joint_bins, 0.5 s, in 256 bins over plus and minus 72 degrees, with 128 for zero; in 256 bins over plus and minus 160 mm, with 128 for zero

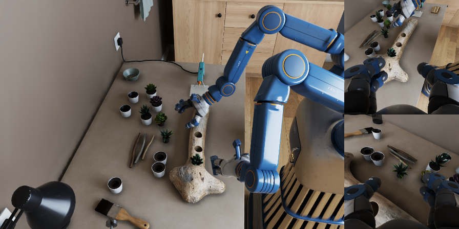R joints -2 63 -2 97 160 31 -109, 645 -31 137, 74 39 -55, 52 -85 10, 74, tips 0 -49 116, 15 47 117, -15 47 117. L joints -18 65 -76 114 95 96 -70, 455 249 221, 40 -69 -60, -88 -48 -3, 56, tips 0 40 116, 16 -38 117, -15 -39 117. Torso joints 220. Camera 495 864 1027, 16 -70 -69, -98 -18 -5

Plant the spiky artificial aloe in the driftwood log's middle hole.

128 139 129 112 126 123 131 165 128 128 128 128 128 128 128 128 128 128 128 128 128 128 128 128 126 128 128 128 128 128 128 128 128 128 128
